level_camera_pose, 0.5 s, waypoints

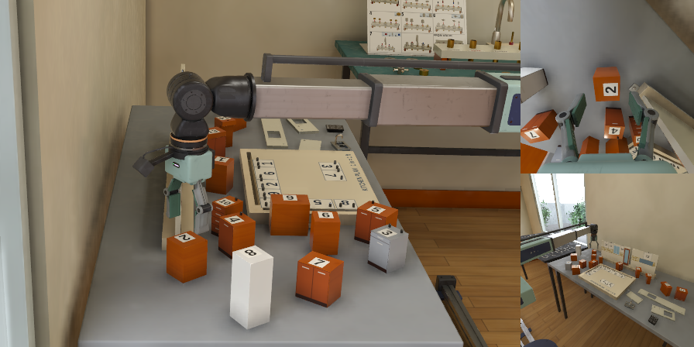R -97 634 1367, 0 100 0, -66 0 75, 70. Camera 717, 2 37 93, 100 -5 0
R476659592500600500434500575070

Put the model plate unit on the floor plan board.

R476672592500600500433500574070
